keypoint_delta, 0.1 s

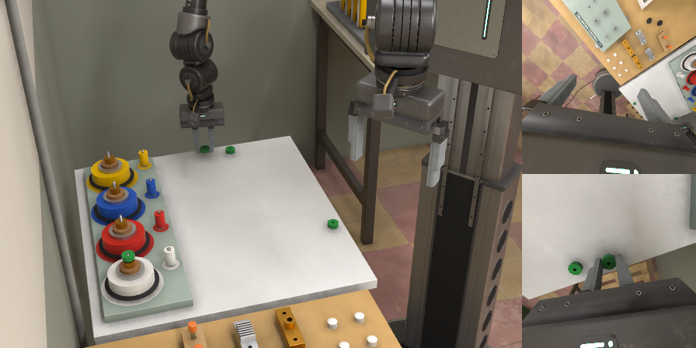R -173 1015 1695, 0 100 0, -100 0 -9, 24. L 172 573 903, 0 100 0, -80 0 60, 110. Base. Camera 1041, -1 54 84, 100 3 0

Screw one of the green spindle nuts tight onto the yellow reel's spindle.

R478471487489500499513500500 L501500500 B500500500
